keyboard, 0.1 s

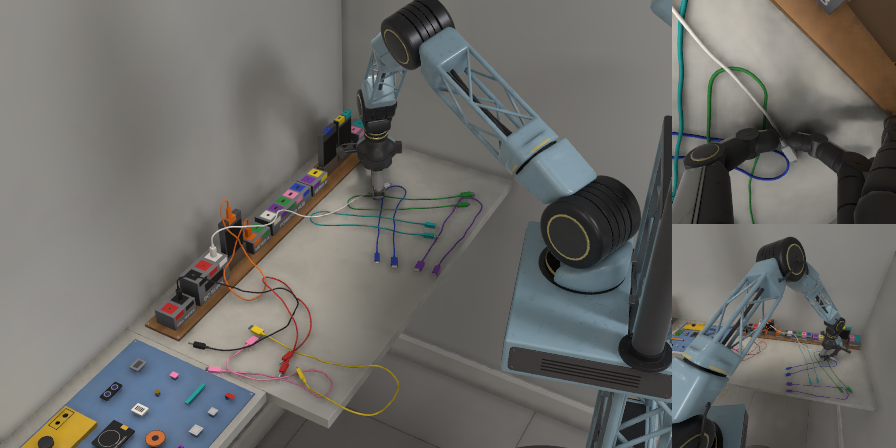R 84 1464 2043, 2 100 9, -5 -9 99, 9, tips 0 -18 158, 30 125 157, 0 14 160, -30 124 157. Base. Camera 2290, -1 61 79, 100 2 0

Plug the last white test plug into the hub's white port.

> x8 thumb 0 1 0 middle 0 -3 0
